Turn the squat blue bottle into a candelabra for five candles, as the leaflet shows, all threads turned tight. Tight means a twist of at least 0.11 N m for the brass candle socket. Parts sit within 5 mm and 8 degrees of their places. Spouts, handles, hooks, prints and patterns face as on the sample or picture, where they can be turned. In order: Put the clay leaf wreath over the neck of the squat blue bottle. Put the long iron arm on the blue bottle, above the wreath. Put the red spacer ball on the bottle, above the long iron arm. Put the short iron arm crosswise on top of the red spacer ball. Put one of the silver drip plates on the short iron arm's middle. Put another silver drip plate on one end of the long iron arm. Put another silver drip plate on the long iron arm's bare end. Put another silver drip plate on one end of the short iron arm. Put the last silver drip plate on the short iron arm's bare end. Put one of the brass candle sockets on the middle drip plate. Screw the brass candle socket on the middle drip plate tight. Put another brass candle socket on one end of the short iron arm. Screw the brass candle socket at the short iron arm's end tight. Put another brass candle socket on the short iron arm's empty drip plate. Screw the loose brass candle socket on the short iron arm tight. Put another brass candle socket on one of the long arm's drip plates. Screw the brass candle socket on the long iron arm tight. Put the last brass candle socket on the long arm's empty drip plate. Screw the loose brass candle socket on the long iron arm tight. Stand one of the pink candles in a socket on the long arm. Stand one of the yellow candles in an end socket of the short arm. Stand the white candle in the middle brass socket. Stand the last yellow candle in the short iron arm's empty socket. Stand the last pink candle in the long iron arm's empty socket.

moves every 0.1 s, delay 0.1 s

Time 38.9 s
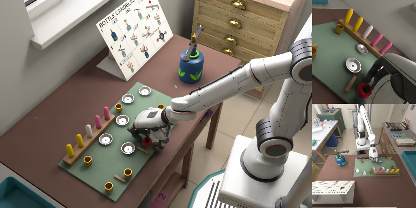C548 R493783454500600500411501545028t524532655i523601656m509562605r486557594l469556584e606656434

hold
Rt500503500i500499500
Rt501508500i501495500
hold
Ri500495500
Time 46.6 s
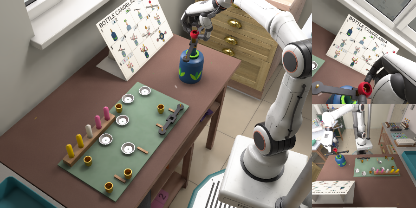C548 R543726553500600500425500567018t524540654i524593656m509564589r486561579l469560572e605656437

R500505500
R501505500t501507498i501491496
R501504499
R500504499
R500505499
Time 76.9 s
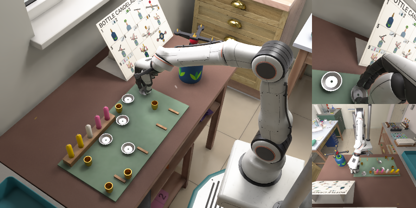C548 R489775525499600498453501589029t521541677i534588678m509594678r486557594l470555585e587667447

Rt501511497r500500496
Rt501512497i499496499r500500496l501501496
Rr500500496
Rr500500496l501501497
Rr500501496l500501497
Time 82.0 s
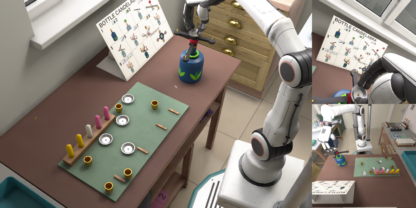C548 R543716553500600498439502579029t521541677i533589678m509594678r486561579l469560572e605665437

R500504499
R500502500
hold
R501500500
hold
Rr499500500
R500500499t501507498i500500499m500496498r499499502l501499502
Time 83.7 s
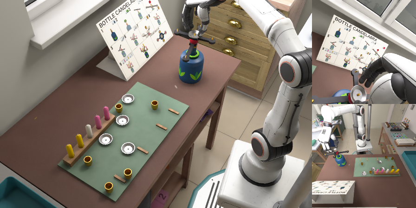C548 R543715553500600498439502579046t521533677i533600678m509600678r486557594l469556585e605665437

R481489488500498500500t500501500i500499500
R469497482500497500500t500504500i500498500m500498500r500500499l501500499
R461506477500497500500t500501500r500501500l501500500
R457513475500496500500
R458515476500496500500r500500501
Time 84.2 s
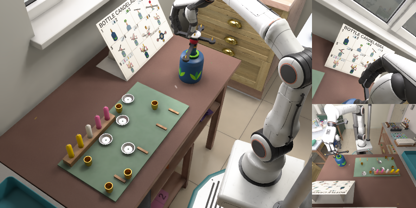C548 R528714545500600498435502576042t521535677i533598678m509599678r486557594l470556584e604665436

R458518475500496501500
R459520476500496501500
R460521477500497501500
R461523477499497501500
R462524477500496501500
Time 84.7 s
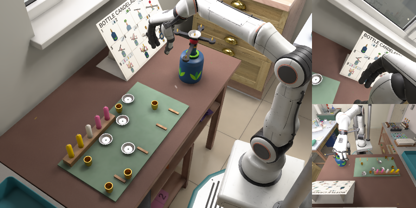C548 R507724533501600498430502572043t521534677i533598678m509598678r486557594l470556585e602665438

R463525478500496501500
R464527479500496502500
R464530480500496502500
R466532480500497501500
R468534481499497501500
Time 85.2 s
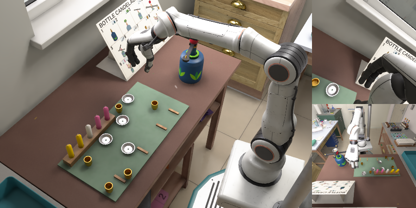C548 R484740521501600498425502566043t521534677i533598678m509598678r486557594l470556585e595666442

R472537484500496501500
R477537487500497501500
R484535490500497502500
R491530494500498502500
R497521498500499501500
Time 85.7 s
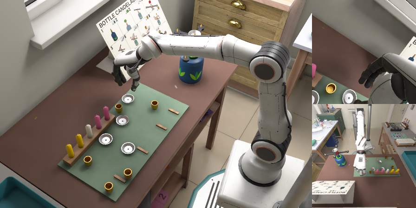C548 R471760513501600498421502561043t521534677i533598678m509598678r486557594l470556585e585668447

R500514500500499501500
R501506500
R501501500
hold
hold
R502508500
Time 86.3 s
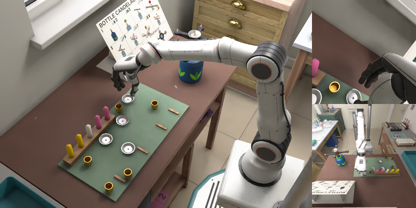C548 R470765513500600498420502560043t521534677i533598678m509598678r486557594l470556585e583668448

R502517501
R501521501
R501518500
R502514499
R501509500
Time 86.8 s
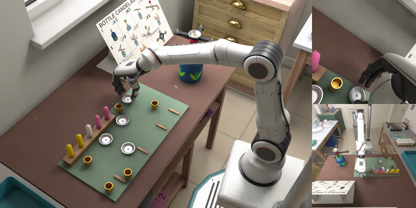C548 R470773513501600498420502560043t521534677i533598678m509598678r486557594l470556585e581669449

hold
hold
R501499499
Rt500505500i500494500m500495500
Rt500511500i500488500m500489500
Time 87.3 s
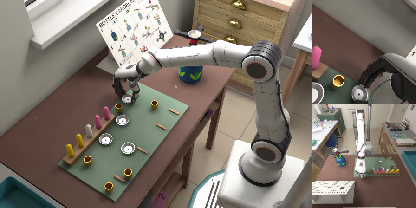C548 R470776513500600498420502560043t521534677i533598678m509598678r486557594l470556585e580670449

R501499500t500512500i500487500m500488500
Rt500511500i500494500m500502500
Rt500502499i500497499m500499498
Rt501506498i500497499m499494498r500500498l500500499
Rt502509497i499494498m499491498r500500496l500500496
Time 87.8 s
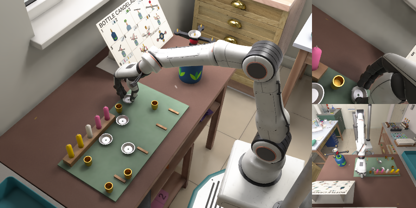C548 R470775513500600498420501560028t520541677i534587678m509594678r486557594l470556585e580669449

Rt502513497i499494498m499491498r500500496l501500496
Rt502514496i499494498m500491497r500500496l501501496
Rr500500496l501501496
Rr500500496
Rr500501496l500501497
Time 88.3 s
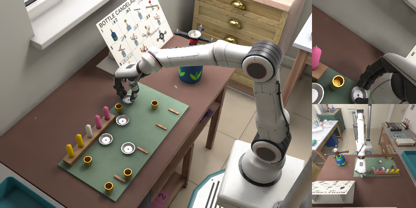C548 R470776513500600498420501560028t520540677i534586678m509592679r486557587l470557579e580670449

Rr500501496l500501497
R501499499
R501495499r500501496l500501497
R501487500
R501478500
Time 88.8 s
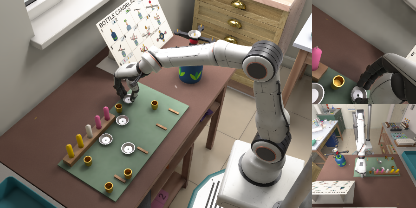C548 R470775513500600498420502560028t520540677i534586678m509592679r486558582l470558574e581669449

R501468501r499502498l500501499
R502460501500501500500
R504454503500502500500
R506450504r500502499
R510450507499501500500
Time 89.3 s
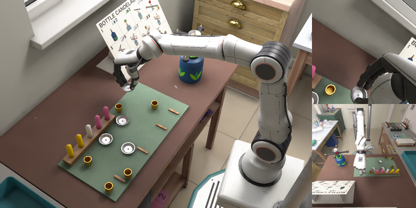C548 R471755514500600498421501562028t521540677i534586678m509592679r486560580l469560573e586668446

R514450511499502500500
R517453514500502499500
R521455517500502499500
R525458521
R529462523500502500500
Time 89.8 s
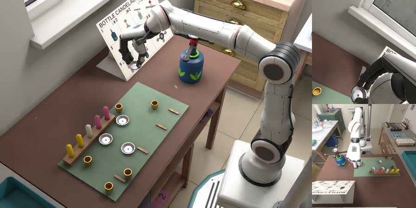C548 R480729521500600498423501564028t521540677i534586678m509592679r486561579l469560572e592666444

R532468526
R534472528500502499500
R536476530500502499500
R538480531
R538485531500502500500
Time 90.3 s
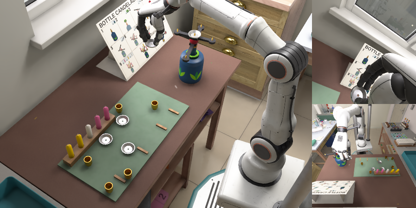C548 R496714534500600498425501567028t520540677i534586678m509592679r486561579l469560572e596666444

R539489532
R540492532500502499500
R540495533500502499500
R541497533500502499500
R541499533500502499500
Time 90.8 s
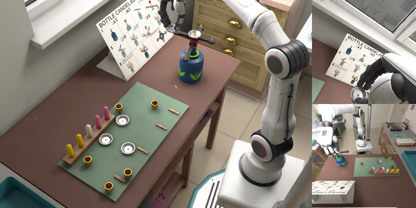C548 R520708553499600497428501569028t521540677i534586678m509592679r486561579l469560572e597666448

R540502532501502499500
R540504532501502500500
R539506532501502500500
R538509531500502499500
R533510526500502499500
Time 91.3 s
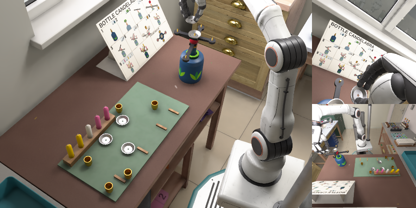C548 R540710569499600498430501571028t520540677i534586678m509592679r486561579l469560572e599667455

R526509520
R518507514501501500500
R512506508
R506505503
hold
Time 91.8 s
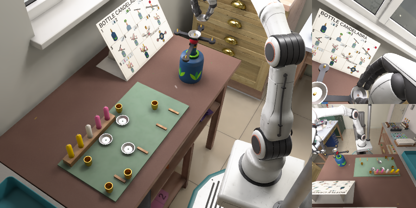C548 R553715580499600497431501573028t520540677i534586678m509592679r486561579l469560572e600669461

R500499499500501499500
R500499499
hold
R500500499
R499502499
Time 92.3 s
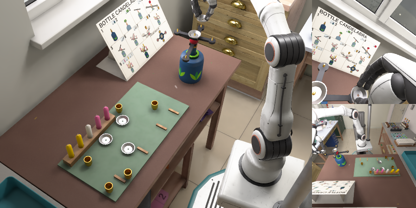C548 R553716580500600497432502573028t521540677i534586678m509592679r486561579l469560572e600669462

R499504500
R499505500
R499505499
R500505498
R500504499
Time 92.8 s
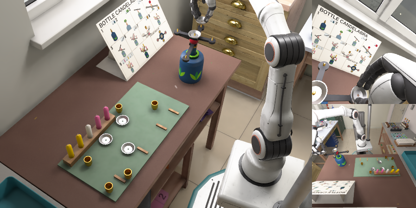C548 R553719580500600497432502573028t521540677i534586678m509592679r486561579l469560572e600669462

R500504499
R500505499
R500505499
R501504499
R501504499
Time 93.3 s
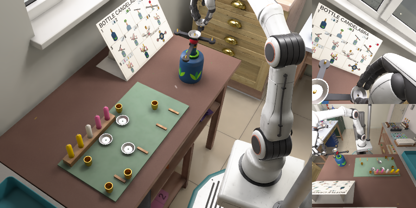C548 R553722580500600497432502573028t521540677i534586678m509592679r486561579l469560572e600669461

R500505499
R500505499
R500505499
R500504499
R500503499
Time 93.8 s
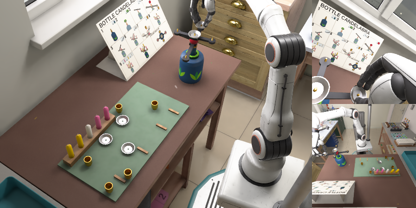C548 R553725580500600497432502573028t521540677i534586678m509591679r486561579l469560572e600669461

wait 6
R500500498
hold
hold
hold
Rt501512497i499495498m500493497r499500501
Rt501505498i499502499m500499498r500497504l500500503
R500499499t500497500i500509500m500505499r500499507l502495507
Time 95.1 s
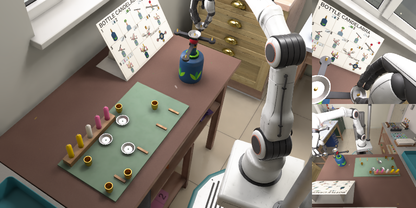C548 R553725580500600497432502573028t521540677i534587678m509592679r486561580l469560573e600669460

Rt500494500i500512500m500507499r500498508l501496510
Rt500492500m500506500
Rt500495500l500500505
Rt500499500r500500503
Rr500500503
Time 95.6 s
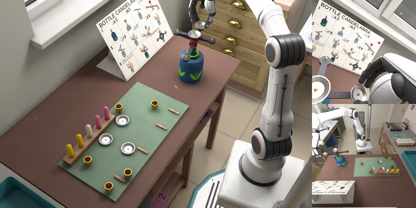C548 R553725580500600497432502573044t521534676i534599678m509599678r486558589l469555584e600669460

R500496499r500500503
R500490499r500500502
R499481497500499500500r500499502
R497473495500498500500
R492470486500497500500
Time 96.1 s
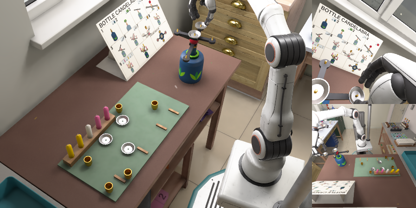C548 R552720580500600497431502573044t521534676i534599678m509599678r486557593l470555585e600669461

R485473472500496500500
R479479461500496500500
R475487456500496500500
R475497455500495500500
R475503455500495500500
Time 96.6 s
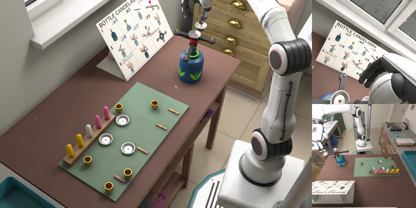C548 R542709562500600498426501568044t521534676i534599678m509599678r486557594l470555585e601666451

R475506455499496500500
R475508456499496500500
R475510455499495500500
R475511456499495501500
R475512456499495501500
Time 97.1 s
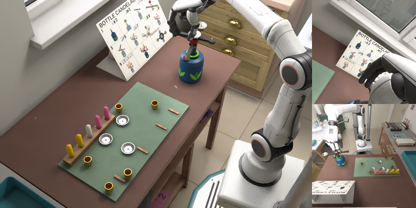C548 R528714538501600498421502561044t521534676i534599678m509599678r486557594l470555585e605665435

R476513457499496500500
R476515457499496501500
R476516457499495501500
R476517457499495501500
R476517458500495500500
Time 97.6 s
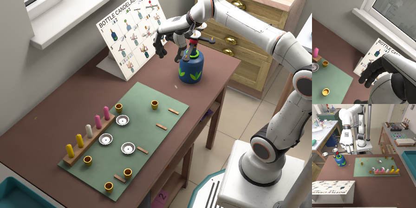C548 R514722514501600498416502554044t521534676i534599678m509599678r486557594l470555585e613665426

R476518458500496500500
R476519458499496501500
R477520458499495501500
R477519459499495501500
R477520460499496501500
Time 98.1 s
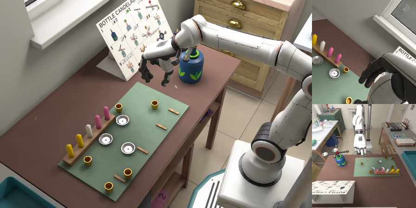C548 R500733491501600499411502546044t521534676i534599678m509599678r486557594l470555585e618666426

R477521460499496501500
R477523460499495501500
R477523459499495501500
R478524460499496501500
R478525461499496501500
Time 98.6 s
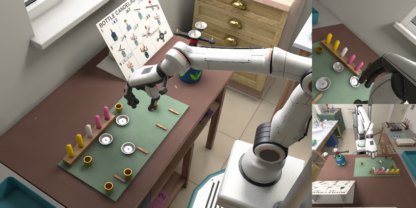C548 R487745469501600499408502539044t521534676i534599678m509599678r486557594l470555585e617665430

R479526463499495501500
R479526464499495501500
R482526469499496501500
R486524476499497501500
R491519484499498501500
